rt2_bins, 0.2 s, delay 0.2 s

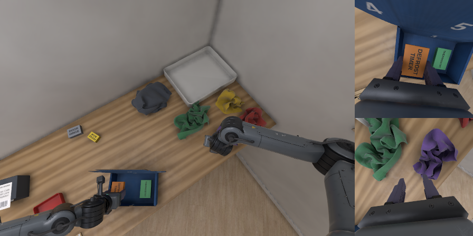R 388 -172 133, 27 -5 -96, -21 -98 -1, 46. L 152 279 115, 21 0 -98, 0 -100 0, 54. Base. Head 0 69. Camera 216 0 900, 36 0 -93, 0 -100 0

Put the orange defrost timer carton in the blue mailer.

0 128 128 128 128 128 128 130 128 128 102 128 128 128 119 128 128 128 128 128
